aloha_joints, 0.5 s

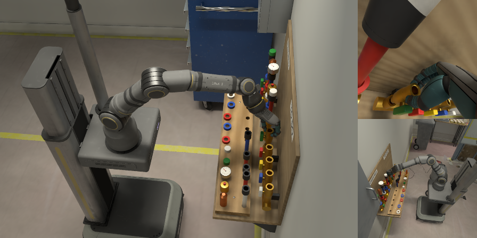R joints 12 36 29 79 -58 48 71, 633 22 184, 4 -2 -100, 87 -50 5, 19, tips 13 22 104, 20 54 106, 5 53 105. Torso joints 453. Base. Camera 516 -925 1348, -15 64 -76, 99 15 -7
[0.212, 0.633, 0.514, 1.384, -1.020, 0.838, 1.238, 0.23, 0.013, 0.022, 0.104, 0.020, 0.054, 0.106, 0.005, 0.053, 0.105, 0.453, 0.000, 0.000, 0.000]

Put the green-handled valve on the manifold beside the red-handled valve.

[0.186, 0.670, 0.480, 1.399, -1.056, 0.809, 1.293, 0.05, 0.014, 0.036, 0.100, 0.019, 0.045, 0.103, 0.005, 0.048, 0.103, 0.453, 0.000, 0.000, 0.000]
